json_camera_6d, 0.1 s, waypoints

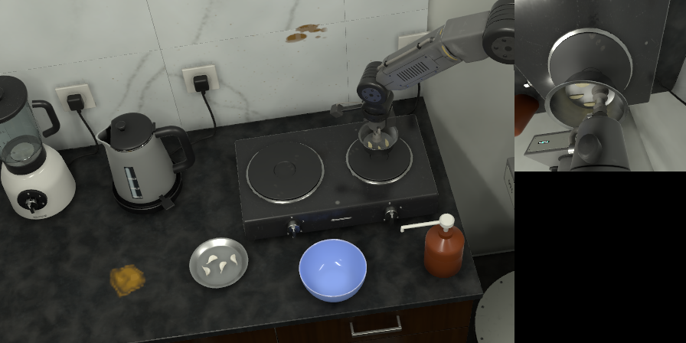R 285 -77 1998, 12 59 80, -13 -79 60, 0. Camera 1660, -12 -62 -77
{"arm": {"position": [0.285, -0.077, 1.998], "rotation": [-0.984, 0.177, 0.014, -0.133, -0.787, 0.602], "gripper": 0.000}}

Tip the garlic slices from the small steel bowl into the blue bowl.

{"arm": {"position": [0.270, -0.077, 1.989], "rotation": [-0.983, 0.183, 0.008, -0.155, -0.855, 0.495], "gripper": 0.000}}
